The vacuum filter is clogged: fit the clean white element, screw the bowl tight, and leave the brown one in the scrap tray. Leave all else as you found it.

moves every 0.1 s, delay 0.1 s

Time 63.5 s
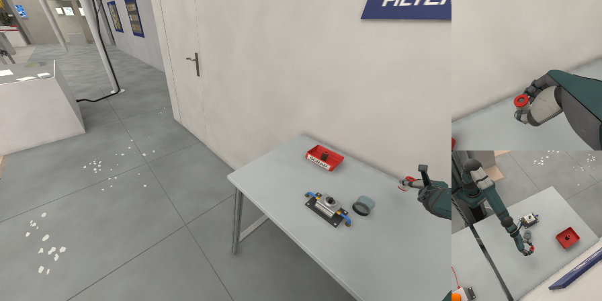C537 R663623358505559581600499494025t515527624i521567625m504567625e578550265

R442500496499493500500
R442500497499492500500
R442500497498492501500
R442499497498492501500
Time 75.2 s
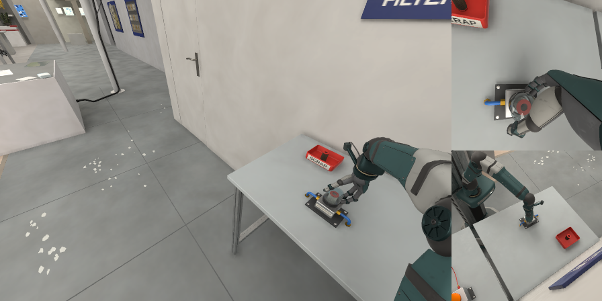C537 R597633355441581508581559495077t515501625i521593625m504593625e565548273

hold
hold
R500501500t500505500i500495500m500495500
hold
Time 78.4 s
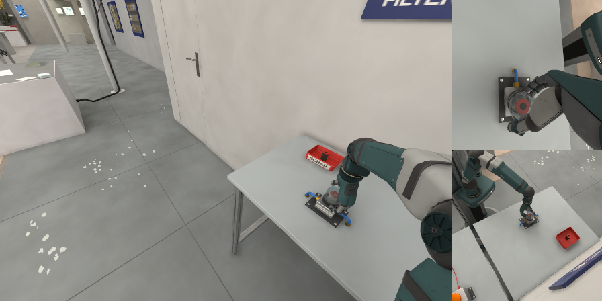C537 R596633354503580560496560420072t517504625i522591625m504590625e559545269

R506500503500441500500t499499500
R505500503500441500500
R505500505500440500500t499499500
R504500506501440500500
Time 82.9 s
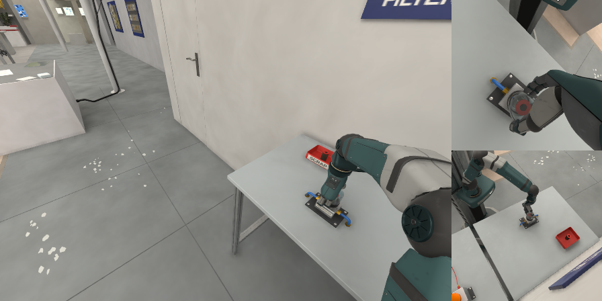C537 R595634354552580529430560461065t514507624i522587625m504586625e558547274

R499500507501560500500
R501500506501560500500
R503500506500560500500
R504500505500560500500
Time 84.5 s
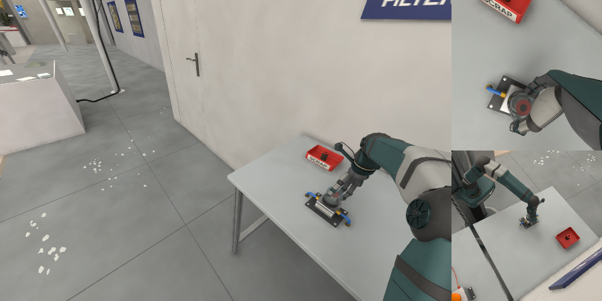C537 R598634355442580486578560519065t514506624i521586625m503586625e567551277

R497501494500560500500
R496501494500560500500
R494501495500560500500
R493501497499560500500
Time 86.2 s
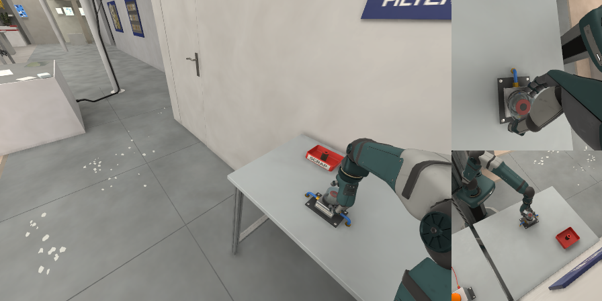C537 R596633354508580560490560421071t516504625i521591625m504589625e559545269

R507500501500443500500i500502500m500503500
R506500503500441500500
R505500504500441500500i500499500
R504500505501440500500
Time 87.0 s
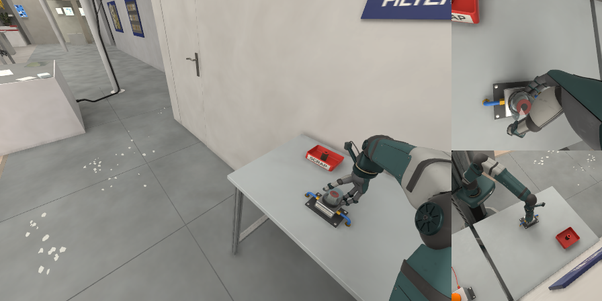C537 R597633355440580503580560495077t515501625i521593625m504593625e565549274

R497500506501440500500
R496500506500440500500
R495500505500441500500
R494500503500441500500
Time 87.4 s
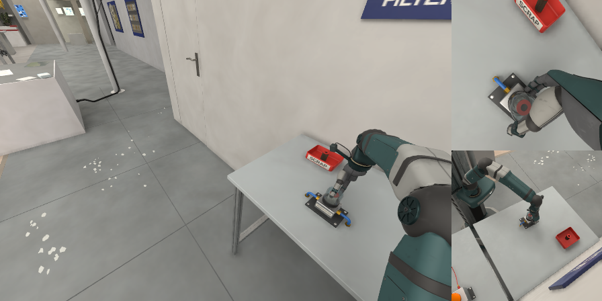C537 R597633356458580457556560557077t515501625i521593625m504593625e567554280

R494500502500441500500
R493500501500440500500
R493500499500441500500
R493500498500441500500
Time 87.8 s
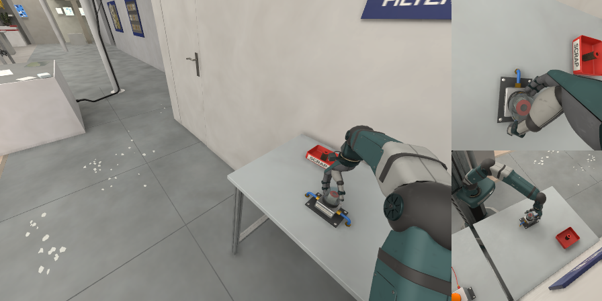C537 R596633356504580440494560580077t515501625i521593625m504593625e566556284

R495500497500441500500
R495500496500441500500
R496499494500441500500
R497499493500441500500
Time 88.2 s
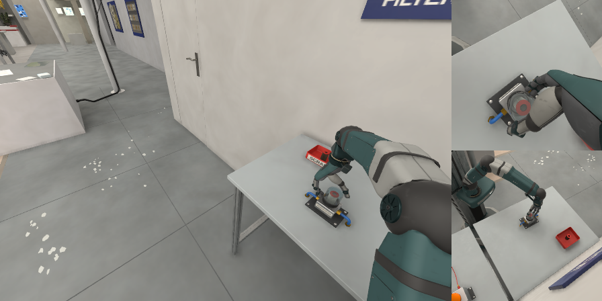C537 R595633356548580464437560549077t515501625i521593625m504593625e562554283

R498500493499441500500
R500500493499441500500
R502500494500441500500
R503500494500441500500
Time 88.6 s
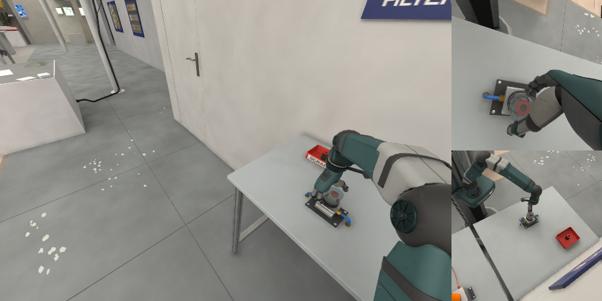C537 R595633355559580511422560485077t515501625i521593625m504593625e559549277

R504501494500440500500
R504502495500444500500
R503501497500464500500
hold
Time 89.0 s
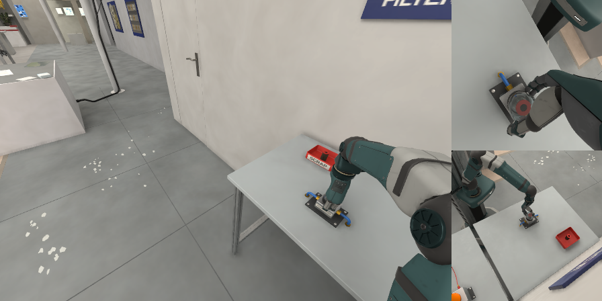C537 R596634354533580551456560434077t515501625i521593625m504593625e558546271

R500500501
R500500501500500500500
R500500500
hold
Rt500504500i500494500m500495500
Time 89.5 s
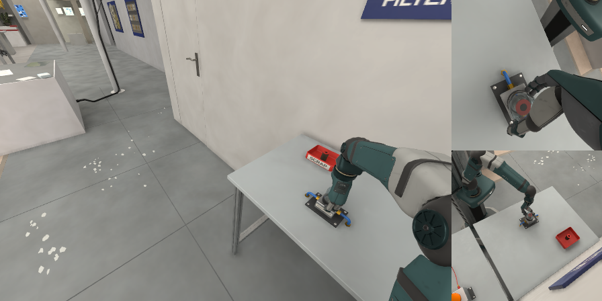C537 R596634354531580552460560431077t515501625i521593625m504593625e558545270

hold
Rt500504500i500494500m500495500
Rt500504500i500499501m500495500
Rt500504500m500495500
Rt500499500i500498500m501500500
Rt500503500i500495500m500499500
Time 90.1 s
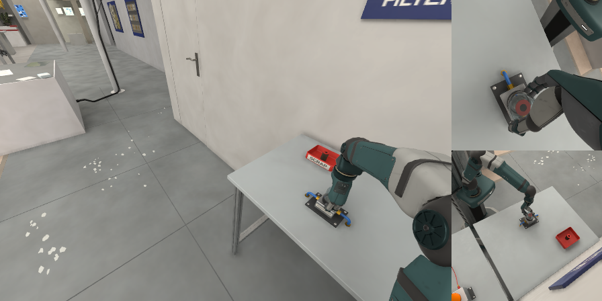C537 R596634354531580552460560431069t515505625i521589626m504587626e558545270

Rt500508500i500492500m500498499
R500500501500504500500t500511500i500492500m500496499
R498500502500524500500
R496500504500545500500t501510500i500491500m500496500
R496501506500557500500
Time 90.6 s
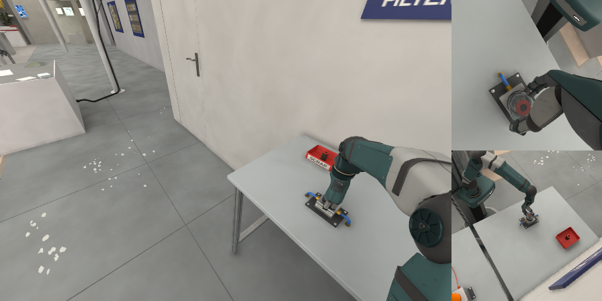C537 R596634354541580544446560442066t514507624i521588625m504587625e558546271

R497501506500560500500t503510500
R499501507500560500500i499492500
R500501507501560500500
R502500506501560500500
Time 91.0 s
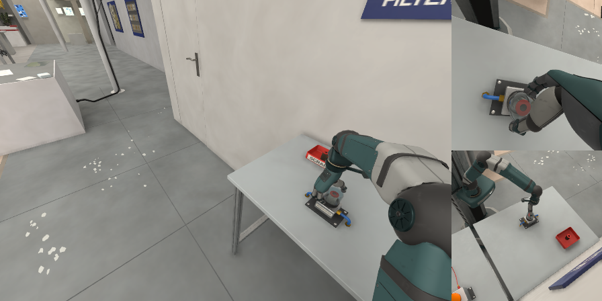C537 R595634355560580498420560501066t515506625i521587626m504586625e559550278

R503500505501560500500
R504501505500560500500
R505501504500560500500
R506501503500560500500
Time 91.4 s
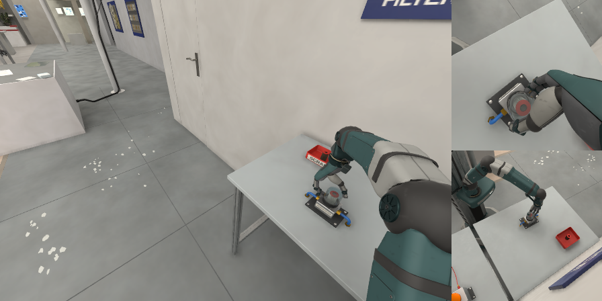C537 R596634356538580453449560561066t514506625i521587626m503586625e562554283

R506500501500560500500
R506500500500560500500
R507501498500560500500
R506501497500560500500
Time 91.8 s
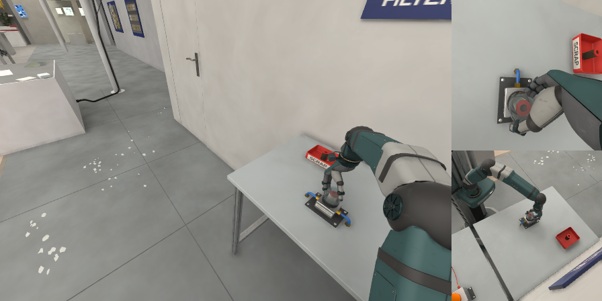C537 R597634356490580441513560579066t514506624i521587626m503586625e566557284

R505501496500560500500
R504501494500560500500
R503501493500560500500t505511500
R501501493499560500500
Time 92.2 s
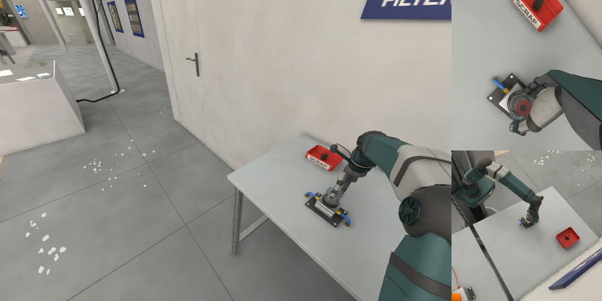C537 R597634356449580469568560543066t514506624i521587626m503586625e567554280

R500501493499560501500
R498501493499560500500
R497501494500560500500
R496501494500560500500
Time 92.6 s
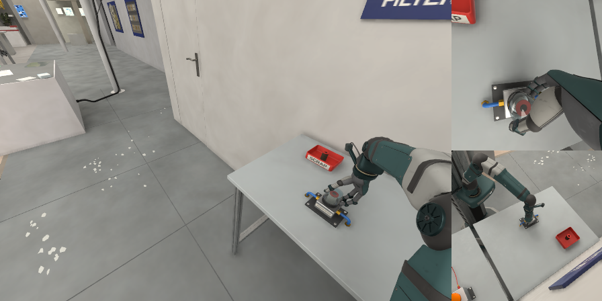C537 R597634355443580518576560477066t515506624i521588625m503587625e565549274

R494501495500560500500
R493501497499560501500
R493501498499560500500
R493501499500560500500
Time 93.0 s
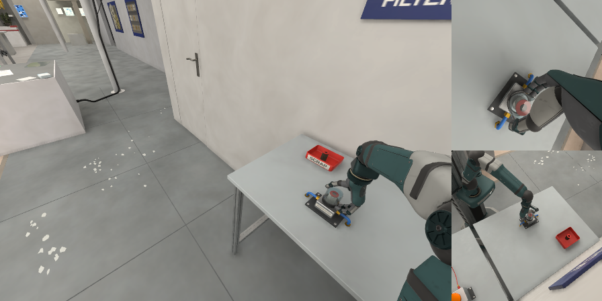C537 R597634354476580555532560427066t516507625i521588625m503587625e561545269

R493501500500556500500
R496501501500536500500
R499501501500514500500
Rt500510500
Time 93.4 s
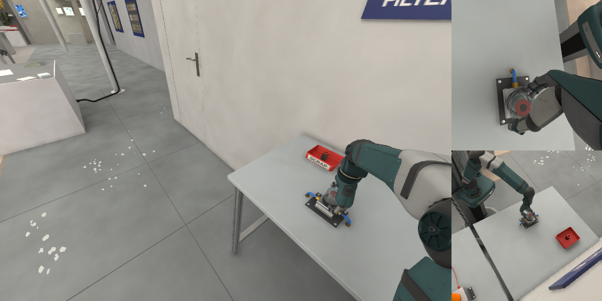C537 R596634354513580558483560422066t517506625i521588625m504586625e559545269

hold
Rt501507500i499494500m500497500
R501499500t501502500i500498500m500499500
R501498500501499500500t501499500i500501500m500501500
R501498500501497500500t501497500i500503500m500504500
R501499500501491500500t501495500i500504500m500505500
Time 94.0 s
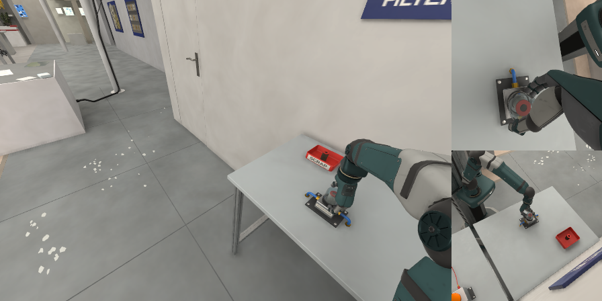C537 R596634354513580558482560422067t516506624i521589625m503587625e559545269

R503500500500473500500t500496500
R506500501500454500500m500503500
R507500502500443500500t499499500
R506500503500440500500m501501500
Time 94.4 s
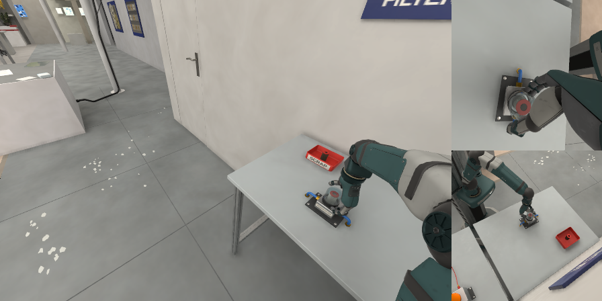C537 R597634354492580559511560421076t517502625i521593625m503592625e560545269

R505500504500440500500
R504500505500441500500t499500500
R504500505500441500500
R502500506501441500500
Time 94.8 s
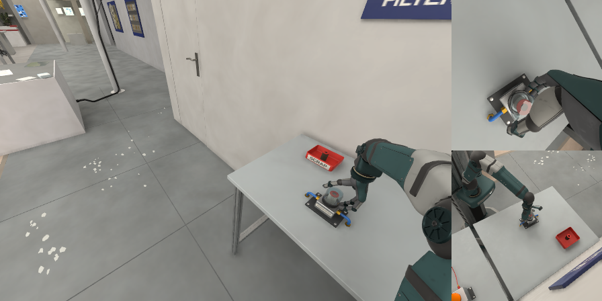C537 R597634355450580533566560456077t516501625i521593625m504593625e564547272

R500500507501440500500
R499500507501440500500
R498500506500441500500
R496500505500441500500
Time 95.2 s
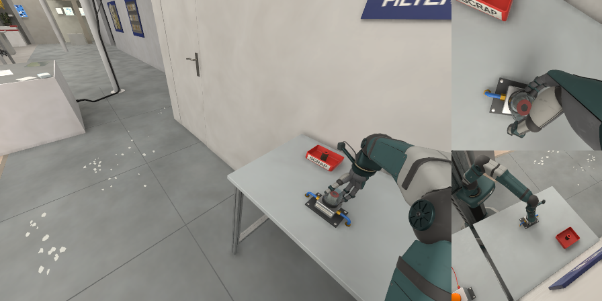C537 R597634355442580484577560521077t515501625i521593625m504593625e567552278

R495500505500441500500
R494500504500441500500
R494500502500441500500
R493499500500440500500
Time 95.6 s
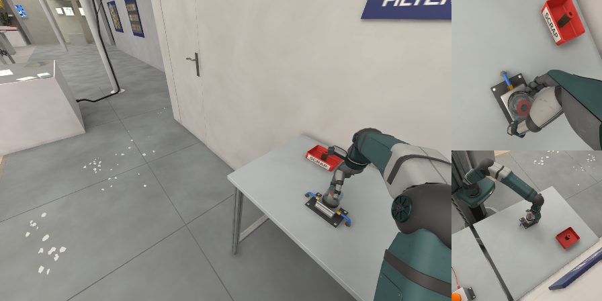C537 R597634356473580446536560571077t515501625i521593625m504593625e567556283

R493500499500440500500
R493500498500441500500
R494500497500441500500
R495499496500441500500
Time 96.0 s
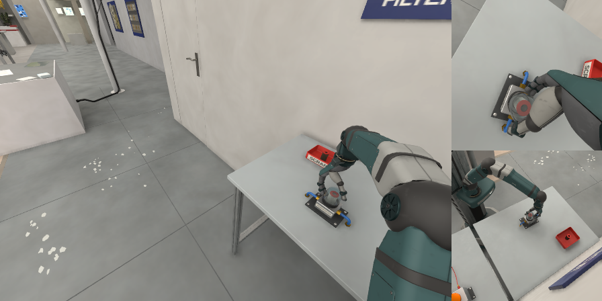C537 R596634356523580444470560574077t515501625i521593625m504593625e564556284

R496500494500441500500
R497500494500441500500
R498500493500441500500
R500499493499440500500
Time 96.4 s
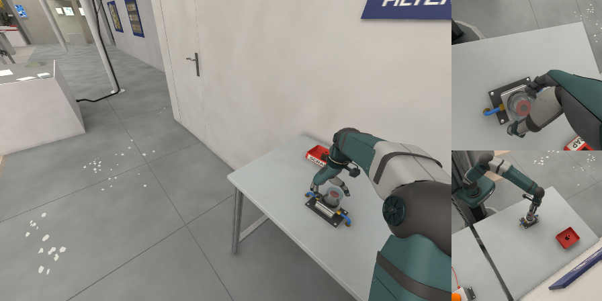C537 R595634355557580480425560527077t515501625i521593625m504593625e560552280

R502499493499440500500
R503500494500441500500
R504502494500441500500
R505502496500445500500
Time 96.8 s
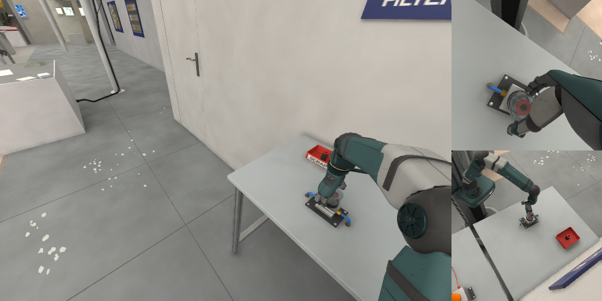C537 R595634354553580530430560461077t515501625i521593625m504593625e558547274

R503502498499464500500
R501501499
R500500500500498500500
hold
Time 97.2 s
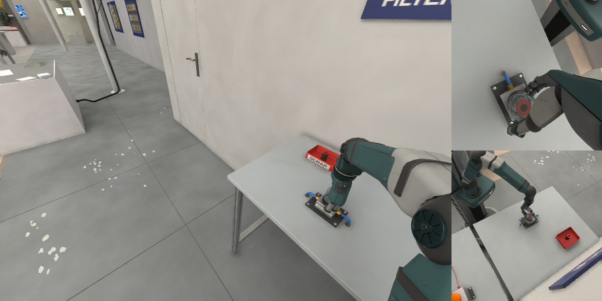C537 R596635354530580552459560431077t515501625i521593625m504593625e558545271

R500500500t500504500i500495500m500495500
hold
Rt500504500i500495500m500495500
Rt500504500i500495500m500495500
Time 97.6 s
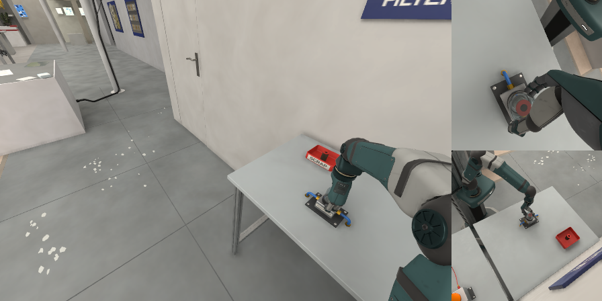C537 R596635354531580552459560431069t515504624i521589625m504588625e558545270

Rt500504500i501500500m500495500
Rt500499500m500499500
Rt500513500i500491500m500496499
Rt501527497i499481499m500491498
R500500500500504500500t502538493i499475497m500487497
R498500502500523500500m500487498
R496500504500544500500t504538492i499474496m501484497
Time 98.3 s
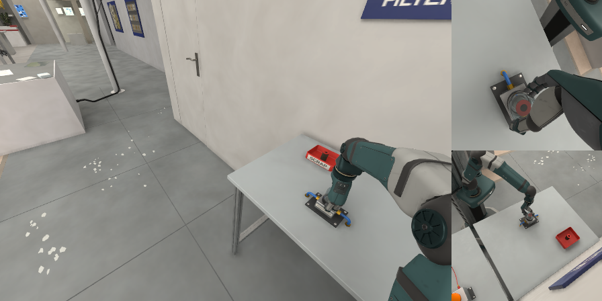C537 R596634354531580551458560432063t514508624i521586625m504586625e558546271

R496501506501556500500
R496501506501559499500
R498501506501559499500
R500501507501559500500
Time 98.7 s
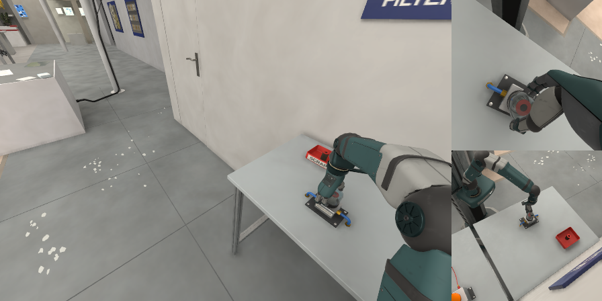C537 R595634355557580518424560475063t515508625i522586625m504586625e559549276

R501501506501559499500
R502501506501559499500
R504501505501559500500
R505500504501559500500
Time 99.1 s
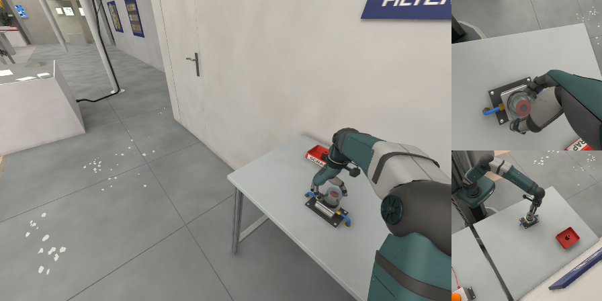C537 R595635356552580469431560540063t514508624i522585625m504585625e561553282

R505500503500559500500
R506501502500559500500
R506501501500559500500
R506500499500559500500
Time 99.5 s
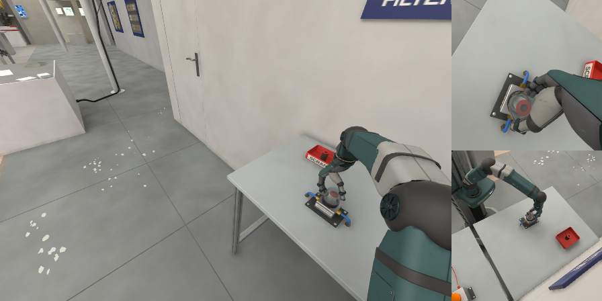C537 R596635356512580441484560578063t513508624i522585625m504585625e565556284

R506500498499559501500
R505501497499559501500t507538492i498476497
R505501496499559501500
R503501495499559500500
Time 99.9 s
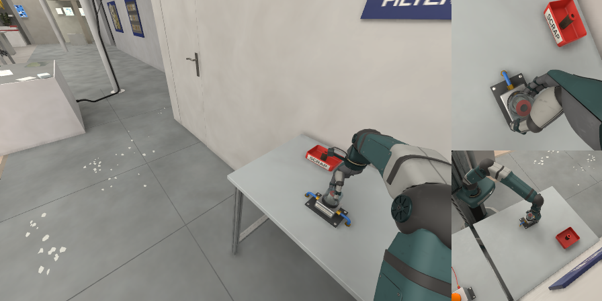C537 R597635356464580452548560564063t513508624i522585625m504586625e567555282

R502501494499559501500
R501501494499559501500
R499501494499559501500
R498501494499559501500
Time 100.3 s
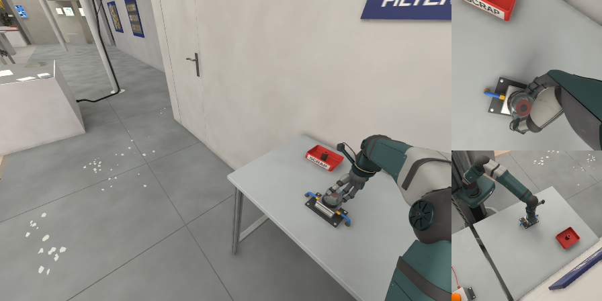C537 R598635355440580495580560508063t514508624i521586625m503586625e566551276

R496501494499559501500
R495501495500557500500
R495501497500551500500
R495501498499543500500
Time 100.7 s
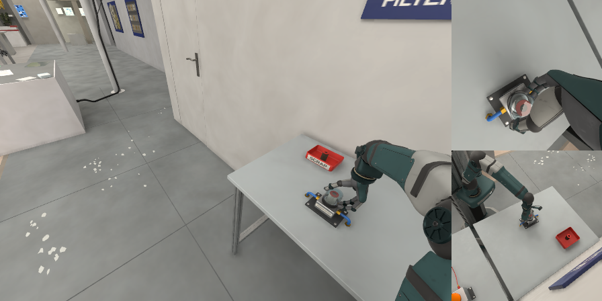C537 R597635354456580541559560447063t515508624i521586625m504586625e563546271

R496501499499536500500
R496501499500530500500
R495501499500524500500t512537493
R495501499500520500500t517537493m497482498
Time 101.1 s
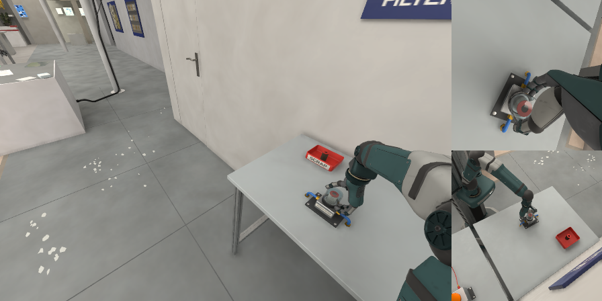C537 R597635354482580557524560424062t506509624i524585626m507588625e560545269

R495501500500513500500t519537493
Rt521537493m496481498
hold
Rt523538492i494477496
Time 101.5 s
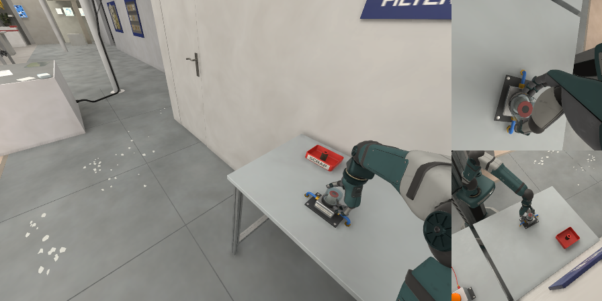C537 R597635354491580560512560421062t506509624i526584626m507588625e560545269

Rt517529496i496482497m498485498
R496501500t505510500i498494500m500495500
R496500500t497499500i500501500m501501500
Rt497497499i499503500m501503500
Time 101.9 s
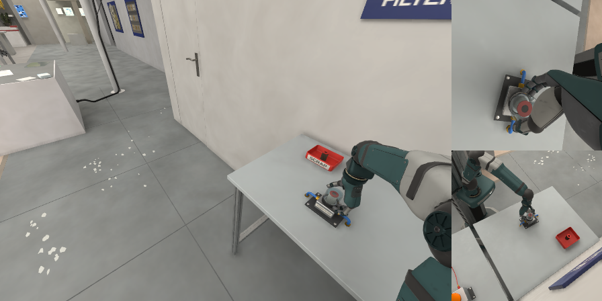C537 R597635354491580560511560421063t508508624i528584626m506589625e560545269

R497499500t498495499i498505500m500505500
R498495500t504482499i497516500m499518500
R499490500t506486500i496514499m498513500
R500483500t507492501i495508499m498504500
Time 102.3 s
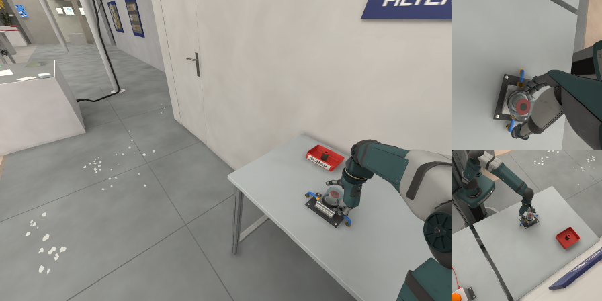C537 R596633354493580560510560421088t508496624i526598626m506601625e560545268

R500476500t505501501i496500500m498496500
R500466499501500500500i498498500m499496500
R499457496502500499500
R495454487507500497500
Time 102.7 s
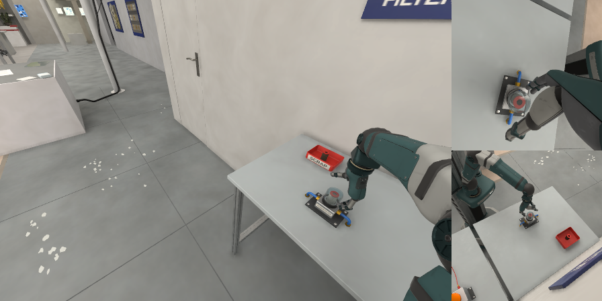C537 R596622353493579560510561421091t514494624i521599626m504600625e558543266

R492456480511500495500t501500500
R489462473514500494500
R488468471515500494500
R490477476513500494500
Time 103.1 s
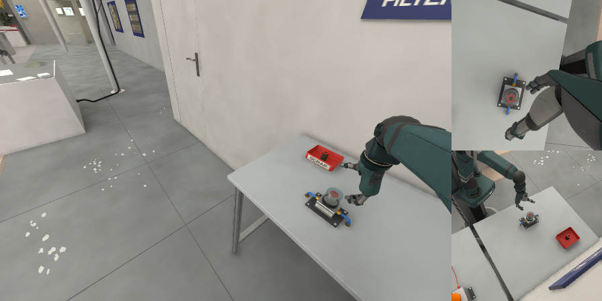C537 R593604346499569573515572432090t515494624i521599625m504600625e551537249

R493484483509500496500
R497492492504500498500
hold
R500500500500500500500
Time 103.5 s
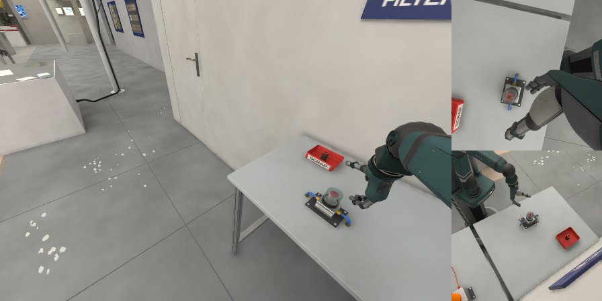C537 R590598340502560580518578441090t515494624i521599625m504600625e544535234

hold
hold
hold
hold
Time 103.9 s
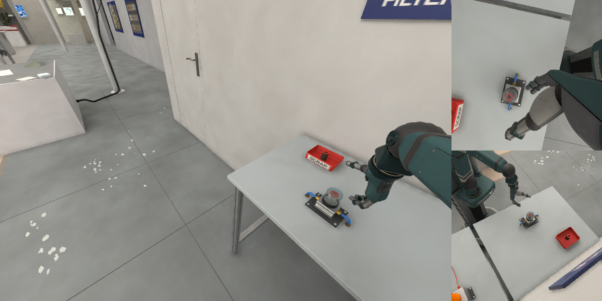C537 R590598340502560580518578441090t515494624i521599625m504600625e544535234

hold
hold
hold
